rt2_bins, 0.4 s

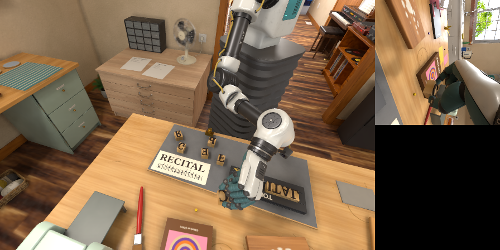R 441 -590 100, -32 -59 -74, 87 -49 0, 17, tips 15 24 124, 16 68 125, 7 45 63, -10 43 56, -22 42 51. Base. Camera 555 -787 559, -60 38 -70, 51 86 2

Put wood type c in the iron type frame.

0 128 128 128 128 128 128 250 128 128 128 128 128 128 128 128 128 128 128 128 128 128 128 118 103 143
